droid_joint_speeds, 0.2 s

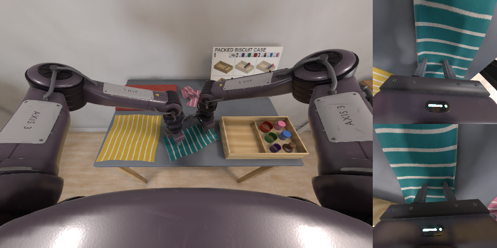R joints 97 17 -127 86 -56 9 43, 499 -95 14, 0 0 -100, 89 45 -1, 39. L joints 91 18 -117 97 -64 -2 105, 430 53 14, 0 0 -100, -89 -45 0, 40. Torso joints 726. Base. Head 0 56. Camera 127 0 625, 56 0 -83, 0 -100 0

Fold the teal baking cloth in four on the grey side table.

[0.00, -0.19, -0.08, -0.31, 0.05, 0.20, -0.53, 0.64, -0.09, -0.01, 0.11, -0.02, -0.09, -0.07, 0.51, 0.64, 0.000, 0.000, 0.000, 0.00, 0.00, 0.00]
